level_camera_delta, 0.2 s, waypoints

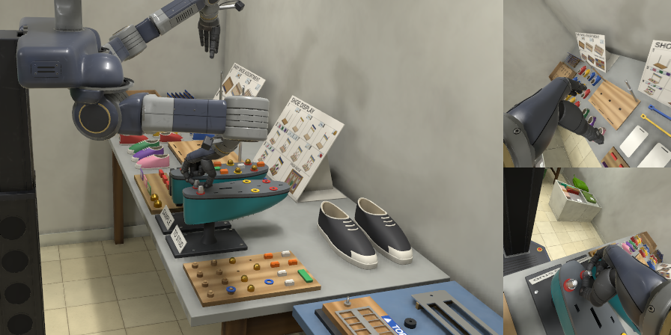R -114 599 1511, -5 100 2, -83 -5 56, 5, tips 17 32 107, 19 60 108, 7 45 63, -10 41 56, -22 42 51. L -115 324 2089, 0 100 0, -1 0 -100, 96, tips 15 12 123, 21 -106 124, 4 -106 125, -13 -107 122, -28 -104 102. Base. Camera 753, 2 33 94, 100 -6 0

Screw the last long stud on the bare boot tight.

R499500500500479499504t500496501i500503500m500500501r500500500l500500501 L500500500500500500500 B500500500
